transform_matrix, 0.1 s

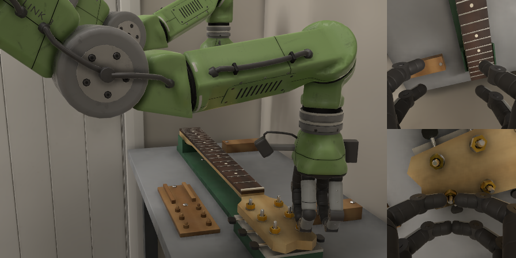R 474 -135 914, 0 0 -100, 29 96 0, 7, tips 19 -12 131, 18 11 131, -18 6 130, -18 -6 130. L 482 412 1014, 0 0 -100, -97 26 0, 66, tips 19 41 146, 18 -41 146, -18 -41 146, -18 41 146. Base. Camera 159 -706 1222, 22 94 -24, 97 -23 0
right matrix: -0.957 0.289 -0.002 0.474 0.289 0.957 -0.004 -0.135 0.000 -0.004 -1.000 0.914; gripper: 0.007; thumb: 0.019 -0.012 0.131; index: 0.018 0.011 0.131; middle: -0.018 0.006 0.130; ring: -0.018 -0.006 0.130
left matrix: -0.258 -0.966 0.001 0.482 -0.966 0.258 0.001 0.412 -0.002 -0.001 -1.000 1.014; gripper: 0.066; thumb: 0.019 0.041 0.146; index: 0.018 -0.041 0.146; middle: -0.018 -0.041 0.146; ring: -0.018 0.041 0.146
base: 0.000 0.000 0.000

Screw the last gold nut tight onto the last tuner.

right matrix: -0.957 0.289 0.000 0.474 0.289 0.957 -0.004 -0.135 -0.001 -0.004 -1.000 0.914; gripper: 0.012; thumb: 0.019 -0.015 0.131; index: 0.018 0.014 0.131; middle: -0.018 0.009 0.129; ring: -0.018 -0.008 0.129
left matrix: -0.258 -0.966 0.001 0.482 -0.966 0.258 0.001 0.412 -0.001 -0.001 -1.000 1.014; index: 0.018 -0.042 0.146; middle: -0.018 -0.042 0.146; ring: -0.018 0.042 0.146
